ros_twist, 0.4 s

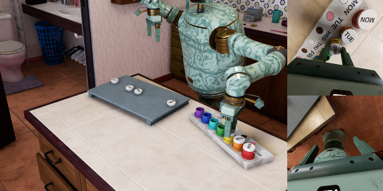R 353 -99 224, 0 0 -100, 0 -100 0, 110. L 348 665 66, 1 1 -100, 83 55 1, 38. Base. Camera 974 1478 701, -30 -84 -44, -94 34 -1

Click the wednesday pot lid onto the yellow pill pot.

right_twist: {linear: {x: 0.000, y: 0.000, z: 0.000}, angular: {x: 0.00, y: 0.00, z: 0.00}}
right_gripper: {position: 0.110}
left_twist: {linear: {x: 0.000, y: 0.001, z: 0.037}, angular: {x: 0.00, y: 0.00, z: 0.01}}
left_gripper: {position: 0.049}
cmd_vel: {linear: {x: 0.000, y: 0.000}, angular: {z: 0.000}}
